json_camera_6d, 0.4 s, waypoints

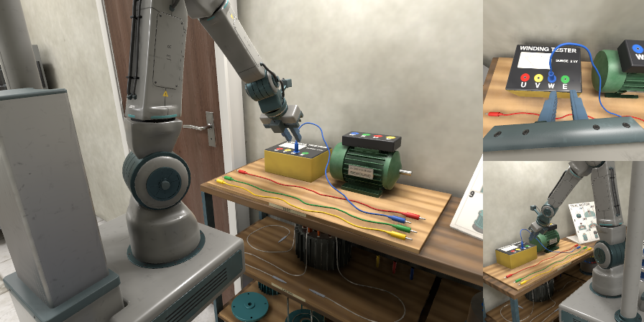R 160 -73 959, 48 56 68, 79 5 -61, 22. Camera 406, -6 -95 -31
{"arm": {"position": [0.160, -0.073, 0.959], "rotation": [0.370, -0.828, 0.421, 0.794, 0.047, -0.606], "gripper": 0.022}}

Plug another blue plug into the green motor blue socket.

{"arm": {"position": [0.173, -0.069, 0.930], "rotation": [0.302, -0.758, 0.579, 0.844, -0.070, -0.532], "gripper": 0.022}}
